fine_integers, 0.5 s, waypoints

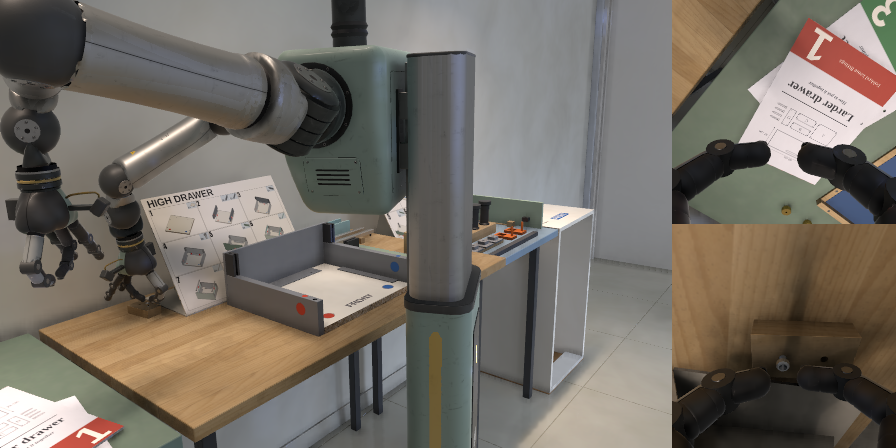R 592 -52 31, -2 -18 -98, 99 -12 0, 16, tips 0 -18 129, 23 103 129, 0 16 131, -23 103 129. L 431 360 240, 1 -1 -100, -27 96 -1, 16, tips 0 18 129, 23 -103 129, 0 -16 130, -23 -103 129. Base. Camera -246 1009 521, 31 -92 -24, -95 -31 -4
59221,-5204,3144,22576,19929,-2068,1606,0,-1780,12857,2303,10267,12898,0,1596,13052,-2303,10286,12875,43137,36045,23967,-4285,31032,-133,1633,0,1784,12882,2303,-10276,12908,0,-1618,13030,-2303,-10263,12919,0,0,0

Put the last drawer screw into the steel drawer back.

59171,-5225,1823,22581,19930,-2075,1669,0,-1769,12861,2303,10303,12946,0,1621,13065,-2303,10305,12946,43147,36047,23959,-4285,31034,-133,1684,0,1848,12886,2303,-10281,12928,0,-1627,13023,-2303,-10309,12873,3,5,5
